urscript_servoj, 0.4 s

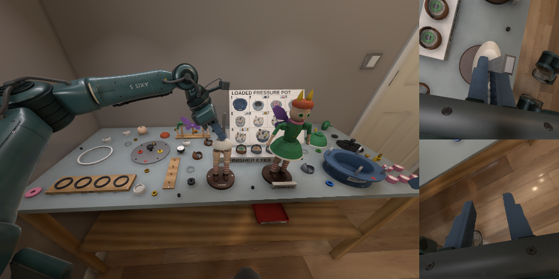R joints 120 82 -102 108 -88 89 25, 435 -421 940, 31 1 -95, 1 -100 -1, 35. L joints 108 38 -95 92 -65 67 -22, 515 70 960, 14 -49 -86, -96 -27 0, 5. Torso joints 252. Base. Camera 116 20 1200, 82 19 -54, 22 -97 0
servoj([2.0897, 1.4377, -1.7717, 1.8823, -1.5342, 1.5610, 0.4374]) # right
rq_move(173) # right
servoj([1.8840, 0.6594, -1.6565, 1.6028, -1.1296, 1.1650, -0.3829]) # left
rq_move(243) # left
set_torso([0.252])
set_base([0.000, 0.000, 0.0000])

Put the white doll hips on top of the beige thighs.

servoj([1.8673, 0.6632, -1.6634, 1.6133, -1.1439, 1.1464, -0.3824]) # left
rq_move(255) # left
